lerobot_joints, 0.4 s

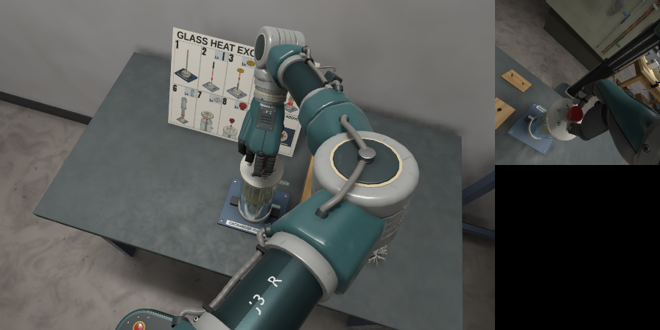R joints 83 30 -104 60 110 -105 -154, 534 -203 315, -1 1 -100, -100 -8 1, 34, tips 15 22 124, 23 71 125, 6 71 125, -10 41 66, -21 39 59. Torso joints 889. Base. Camera 205 -235 918, 45 9 -89, 28 -96 4
{"j1.pos": 83.5, "j2.pos": 29.8, "j3.pos": -104.4, "j4.pos": 60.3, "j5.pos": 110.2, "j6.pos": -105.4, "j7.pos": -154.4, "grip.pos": 36, "thumb_x.pos": 15.1, "thumb_y.pos": 21.8, "thumb_z.pos": 123.9, "index_x.pos": 23.3, "index_y.pos": 71.1, "index_z.pos": 125.3, "middle_x.pos": 6.2, "middle_y.pos": 71.2, "middle_z.pos": 125.2, "ring_x.pos": -10.2, "ring_y.pos": 40.6, "ring_z.pos": 65.9, "little_x.pos": -21.1, "little_y.pos": 39.3, "little_z.pos": 59.4, "t1.pos": 889.2, "forward.pos": 0.0, "left.pos": 0.0, "turn_left.pos": 0.0}

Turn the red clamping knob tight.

{"j1.pos": 83.9, "j2.pos": 28.8, "j3.pos": -105.2, "j4.pos": 61.2, "j5.pos": 106.9, "j6.pos": -106.6, "j7.pos": -159.4, "grip.pos": 26, "thumb_x.pos": 15.2, "thumb_y.pos": 26.1, "thumb_z.pos": 124.0, "index_x.pos": 23.3, "index_y.pos": 62.6, "index_z.pos": 125.3, "middle_x.pos": 6.2, "middle_y.pos": 68.6, "middle_z.pos": 125.5, "ring_x.pos": -10.3, "ring_y.pos": 40.6, "ring_z.pos": 66.1, "little_x.pos": -21.6, "little_y.pos": 39.4, "little_z.pos": 59.5, "t1.pos": 889.2, "forward.pos": 0.1, "left.pos": -0.1, "turn_left.pos": 0.0}
